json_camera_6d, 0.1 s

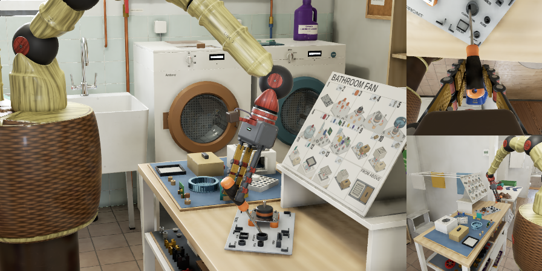R 81 133 1424, -34 94 6, 43 21 -88, 32. Base. Camera 616, 0 -97 -24
{"arm": {"position": [0.081, 0.133, 1.424], "rotation": [0.839, 0.274, 0.470, 0.426, 0.207, -0.881], "gripper": 0.032}, "base": [0.000, 0.000, 0.000]}

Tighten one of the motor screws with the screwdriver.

{"arm": {"position": [0.096, 0.121, 1.429], "rotation": [0.861, 0.190, 0.473, 0.433, 0.215, -0.875], "gripper": 0.027}, "base": [0.000, 0.000, 0.000]}
